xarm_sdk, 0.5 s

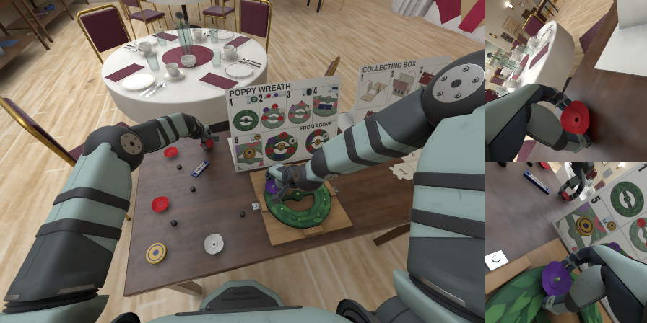R 465 -128 40, 0 1 -100, 93 37 1, 53, tips 13 4 104, 20 69 105, 5 69 105, -8 34 49. L 703 122 16, 1 0 -100, -99 12 -1, 52, tips 13 -4 104, 20 -69 105, 5 -69 105, -8 -34 55. Base. Camera 131 -4 604, 62 -3 -79, -5 -100 0
right.set_servo_cartesian([464.9, -127.6, 40.0, 179.6, -0.2, 112.0])
right.set_gripper_position(557)
right.move_thumb(12.9, 3.5, 104.4)
right.move_index(19.9, 69.2, 105.1)
right.move_middle(5.0, 68.5, 105.2)
right.move_ring(-8.4, 34.5, 48.6)
left.set_servo_cartesian([703.4, 122.4, 16.3, -179.6, 0.0, -97.1])
left.set_gripper_position(552)
left.move_thumb(12.9, -3.8, 104.5)
left.move_index(19.5, -68.6, 105.4)
left.move_middle(5.2, -68.8, 105.3)
left.move_ring(-8.3, -33.5, 55.4)
base.move(0.0, 0.0, 0.0)

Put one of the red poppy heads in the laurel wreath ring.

right.set_servo_cartesian([464.9, -127.7, 40.4, 179.6, -0.2, 111.9])
right.set_gripper_position(710)
right.move_thumb(12.8, -0.2, 104.4)
right.move_index(19.9, 78.8, 105.1)
right.move_middle(5.0, 79.1, 105.2)
right.move_ring(-8.4, 33.5, 53.9)
left.set_servo_cartesian([703.0, 123.1, 17.1, -179.6, -0.1, -97.1])
left.set_gripper_position(378)
left.move_thumb(12.9, -14.0, 104.3)
left.move_index(19.6, -65.9, 105.4)
left.move_middle(5.2, -66.0, 104.5)
left.move_ring(-8.3, -33.5, 52.1)
base.move(-0.2, 0.2, 0.0)
